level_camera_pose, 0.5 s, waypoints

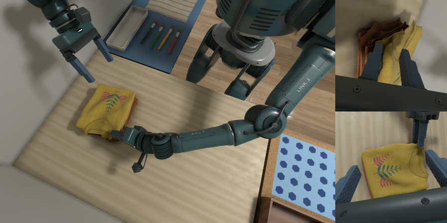R -199 425 317, 40 83 -40, -27 -31 -91, 100. L -177 612 155, -81 51 29, -48 -86 17, 27. Base. Camera 684, 1 93 38, 100 -1 0
R450606329540583460473469409100 L456653289419551529452414517027 B500500500

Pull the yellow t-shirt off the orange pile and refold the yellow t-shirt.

L453653290
